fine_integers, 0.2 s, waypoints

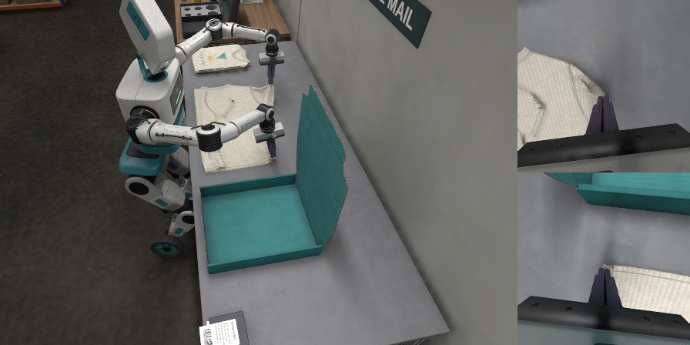R 576 -94 44, 17 5 -98, -95 -25 -17, 2. L 548 418 102, -1 0 -100, 97 25 -1, 2. Base. Camera 557 -1228 1181, -3 67 -75, 100 5 1
57575,-9367,4423,-23695,18338,-1526,224,54813,41824,10205,-19252,-24780,77,161,0,0,0

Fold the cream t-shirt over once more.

58100,-9230,3728,-23892,18487,-1322,0,56486,42205,7505,-19285,-24807,-34,0,7,-1,1
